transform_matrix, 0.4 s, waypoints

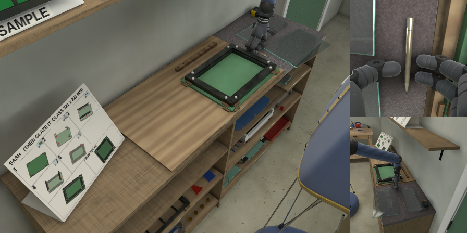R 629 -728 4, 2 10 -99, 21 97 10, 23, tips 0 -24 158, 15 22 160, -15 22 160. Base. Camera 163 823 1124, 37 -58 -73, -84 -54 0
matrix: -0.977 0.213 0.018 0.629 0.214 0.972 0.099 -0.728 0.003 0.101 -0.995 0.004; gripper: 0.023; thumb: 0.000 -0.024 0.158; index: 0.015 0.022 0.160; middle: -0.015 0.022 0.160
base: 0.000 0.000 0.000

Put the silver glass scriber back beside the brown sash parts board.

matrix: -0.977 0.210 0.023 0.615 0.212 0.972 0.099 -0.745 -0.001 0.102 -0.995 0.028; middle: -0.015 0.021 0.160
